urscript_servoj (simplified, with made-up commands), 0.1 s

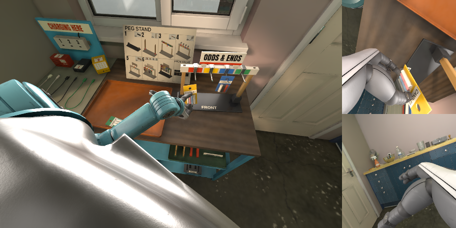R joints -53 13 28 109 40 23 62, 233 -493 100, 93 16 -34, 25 -93 25, 96, tips 15 -12 123, 21 106 124, 4 106 125. L joints 3 21 -18 130 7 -77 -136, 465 213 145, 98 8 -19, 15 32 93, 30, tips 14 -16 124, 16 -77 126, 6 -44 67. Torso joints 358. Base. Head 38 55. Camera 108 44 602, 45 35 -82, 62 -79 0
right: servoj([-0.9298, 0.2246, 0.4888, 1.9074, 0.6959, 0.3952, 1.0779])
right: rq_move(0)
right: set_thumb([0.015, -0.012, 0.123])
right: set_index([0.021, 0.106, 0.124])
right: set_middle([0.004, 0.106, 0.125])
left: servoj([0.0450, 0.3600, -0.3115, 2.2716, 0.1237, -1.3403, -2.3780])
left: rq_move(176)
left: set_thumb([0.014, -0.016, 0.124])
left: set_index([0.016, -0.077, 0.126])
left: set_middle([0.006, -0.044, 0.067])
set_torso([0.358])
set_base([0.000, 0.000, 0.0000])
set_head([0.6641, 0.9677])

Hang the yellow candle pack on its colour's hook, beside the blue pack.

right: servoj([-0.9301, 0.2252, 0.4883, 1.9068, 0.6957, 0.3963, 1.0785])
left: servoj([0.1958, 0.3177, -0.4521, 2.1775, 0.0037, -1.3828, -2.4313])
left: rq_move(215)
left: set_thumb([0.014, -0.022, 0.123])
left: set_index([0.016, -0.072, 0.125])
set_head([0.6618, 0.9672])
